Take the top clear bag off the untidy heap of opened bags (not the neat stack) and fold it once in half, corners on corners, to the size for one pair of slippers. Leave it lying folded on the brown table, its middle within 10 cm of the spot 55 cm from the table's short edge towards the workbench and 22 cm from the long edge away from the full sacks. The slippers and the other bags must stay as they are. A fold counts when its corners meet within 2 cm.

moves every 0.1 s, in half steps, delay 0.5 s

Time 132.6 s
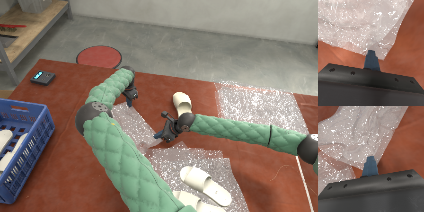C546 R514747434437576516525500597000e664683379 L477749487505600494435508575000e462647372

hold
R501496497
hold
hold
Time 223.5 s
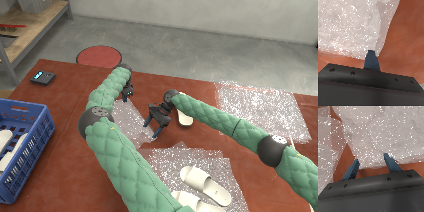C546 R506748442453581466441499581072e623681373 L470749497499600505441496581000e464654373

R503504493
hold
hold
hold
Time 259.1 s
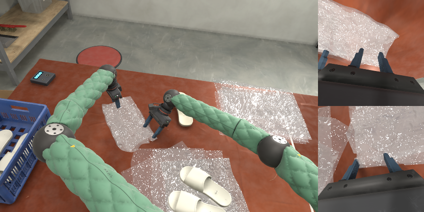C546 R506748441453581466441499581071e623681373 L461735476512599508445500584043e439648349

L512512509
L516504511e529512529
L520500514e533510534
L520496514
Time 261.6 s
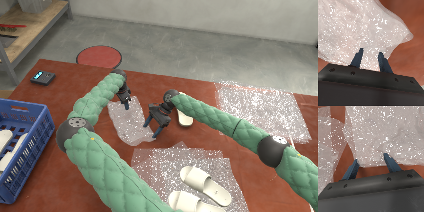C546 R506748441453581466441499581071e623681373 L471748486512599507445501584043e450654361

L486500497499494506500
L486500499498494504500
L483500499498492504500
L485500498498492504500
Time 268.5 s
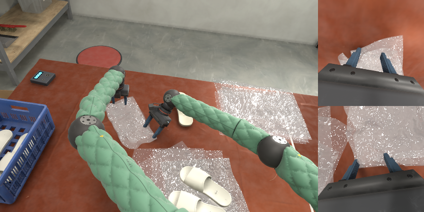C546 R506748441453581467441499581071e623681372 L463749492502600505600499497061e457657367

L506506501500490500504
L508506502502488499500e525510518
L508506502502488499504
L508506502502490499500
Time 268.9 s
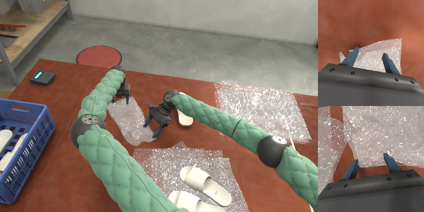C546 R506748441453581467441499581071e622681372 L464749493501600505600499505069e458658368

L507506500502490499497
L507506500
hold
hold
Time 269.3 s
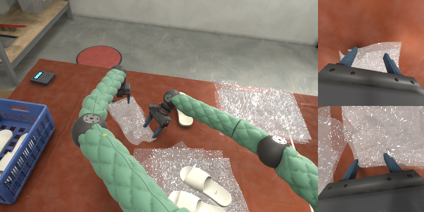C546 R506748441453581467441499581071e623681372 L465749493500600505599499513076e459657369

hold
hold
hold
R508494498 L503506498499500498503
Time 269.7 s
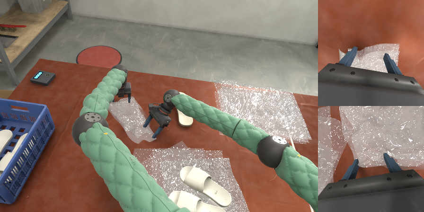C546 R506748441453581467441499581071e623681373 L465749494500600505598499519078e460657369

R512484500
R513474502 L506506499502498499500
R512470500501500497509 L503506498502500499497
R512462497503500493500 L503506498502500499500
R512454493508500490518e502464511
R512452488509500488500e504460510
R513452490509500488500
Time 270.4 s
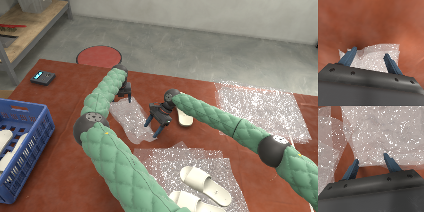C546 R508747442453582466442500581071e624681373 L466749494500600504598499519081e460657370

R507470493505500492500
L502506496
hold
hold
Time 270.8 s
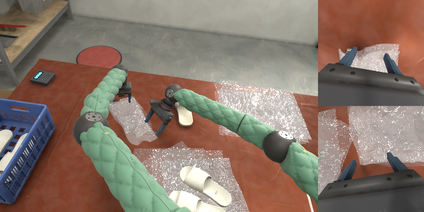C546 R510740442457585469442500581089e629675376 L466749494500600504598499519078e460657370

hold
hold
hold
hold
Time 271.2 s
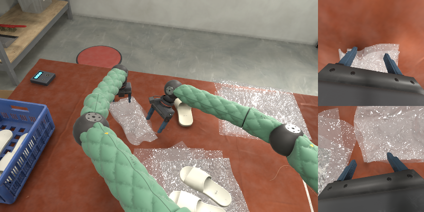C546 R511733441462588472442500581089e632670378 L466749494500600504598499519078e460657370

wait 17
R501502494499500503470
R501510490498500504460
R504512488496500505460
R504512488497500507460
R503512489497500507460
R501510490498500504500
R502510492
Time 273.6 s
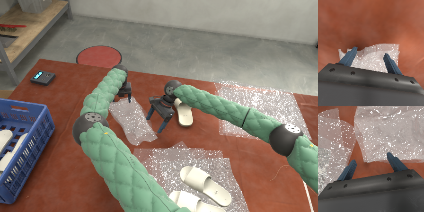C546 R511734441461588472442500581081e632670378 L466749494500600505598499519078e460657369

R503510493498500501500
R502510496
R503508498
R501512497
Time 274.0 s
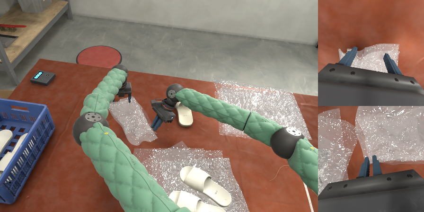C546 R512737439458585470442500581000e635675378 L466749494500600504598499519078e460657369

R501518497
R501522494
R501522494
R501516497
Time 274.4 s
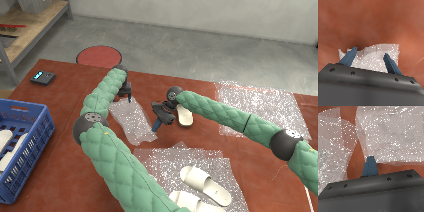C546 R512740438457585468442501581000e635677377 L466749494500600505598499519078e460657369

R501510497e471504492
R503508498
R503506498
R503506498
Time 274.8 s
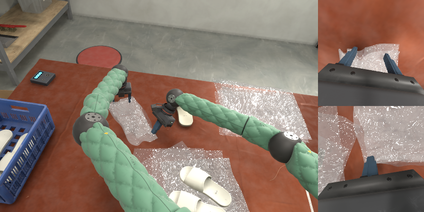C546 R512745437457585468442501581000e634680376 L466749494500600505598499519078e460657369

hold
hold
hold
R503506498502500499500
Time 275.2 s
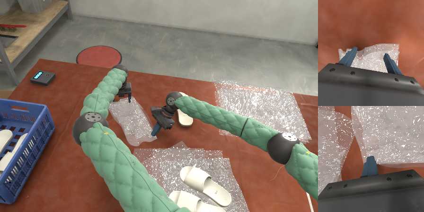C546 R512748437457585468442501581000e633680376 L466749494500600505598499519078e460657369

hold
L503508498500500500500
L503508498498498501503
L503510498497498502500
L502512499498498504500
L500512500499494503500
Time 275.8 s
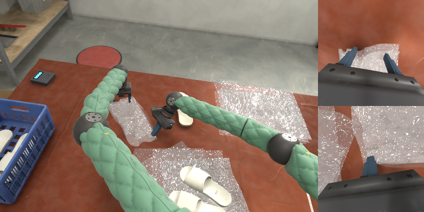C546 R512748437456584469442500581000e633681376 L466749494500600505598499519078e460657370

L500512500499490503500
R502506499 L501512502500490504497
L501512502500490504500
L499512503499488503500
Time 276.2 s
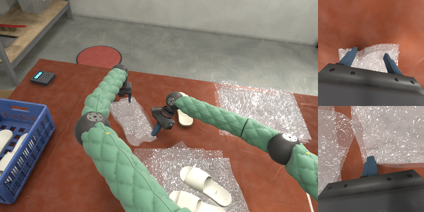C546 R512748437456584469442500581000e633681376 L466749494500600503598500520078e461657370

R503506498 L497512502499488503500
L498512501500490504500
L498512501500490504500
L498512504500488504500
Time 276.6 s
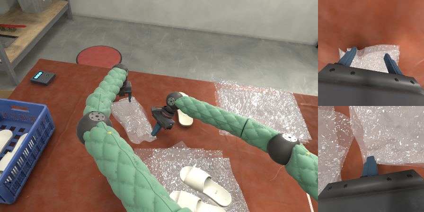C546 R512748437456584469442500581000e633681376 L466749495500600502597500524081e462658371

L498512504500488504503
L498512501500488504500
L498512501500488504500
L499512503500490504500
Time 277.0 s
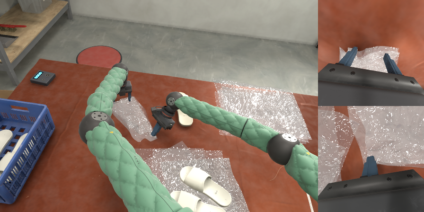C546 R512748437456584469442500581000e633681376 L466749495500600501595500531078e464658372

L498512501500490504500
L500512500500492504497
hold
L499512498
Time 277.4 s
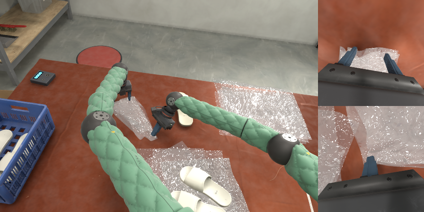C546 R512748437456584469442500581000e633681376 L465749496500600501593500538080e465659373

hold
hold
hold
R503498498 L497512499500498504503
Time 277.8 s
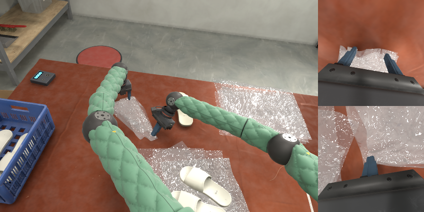C546 R512748437456584469442500581000e633681376 L465749497500600500590500543079e466659374

R504492500
R503484501
R503476501500500500527
R500462504
R500452512500500500540
R499446514500500500540
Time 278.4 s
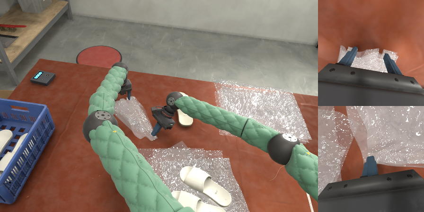C546 R512748437457585469442500581000e633681376 L465749497500600500590500543078e466659374

R501444516500500500540e468468498
R499448514500500500540
R499448514
R501468506
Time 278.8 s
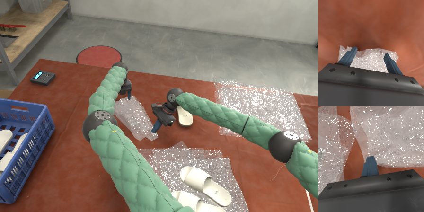C546 R512742439457585469442500581010e634678377 L465749497500600500590500543080e466659374

hold
hold
hold
R491490496499514503487
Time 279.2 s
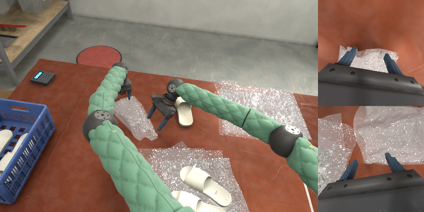C546 R511731443457585469442500581080e632671378 L465749497500600500590500543080e466659374

R482482494499528506475
R482478494499534506500
R481478493499534506472
R480478494499534506500e511500503
R480480494497534507488e511492503
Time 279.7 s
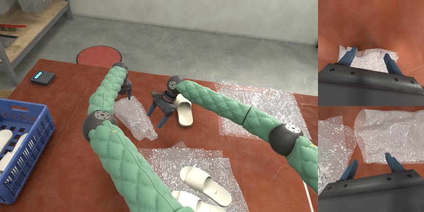C546 R511728443457585469442500581080e631670378 L465749497500600500590500543080e466659374

R480478494497534507500e508496502
R482482494499534506492e506500501
R478488495500534504500e497500499
R475496494500534504493e493492500
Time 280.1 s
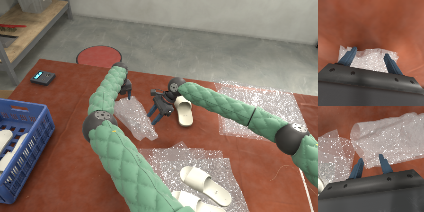C546 R507725442448583479462500593042e639670380 L465749497500600501590500543080e466659374

R475502494500532504500
R475500494500534504493
R475500494502534503500
R475500494502534503493
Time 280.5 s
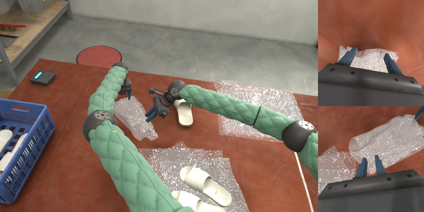C546 R502721441441580492488500599022e644667381 L465749497500600500590500543080e466659374

R477500493500534504500
R478500495499532503500e466480495
R488500496501520502500
hold
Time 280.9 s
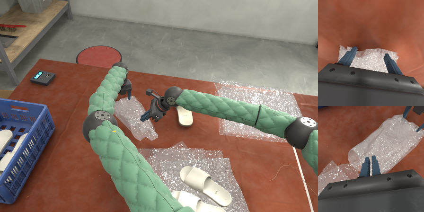C546 R496721440438578508514500599006e644663382 L465749497500600500590500543080e466659374

hold
hold
R487502490 L500512496
R472508482
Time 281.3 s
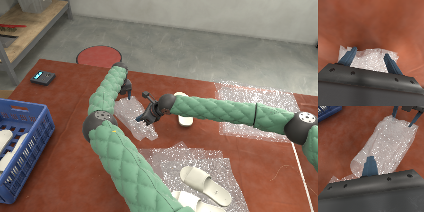C546 R491722439441577524538500592000e640656382 L465749497500600500590500543080e466659374

R468510478
R471508480
R474510481
R474514481
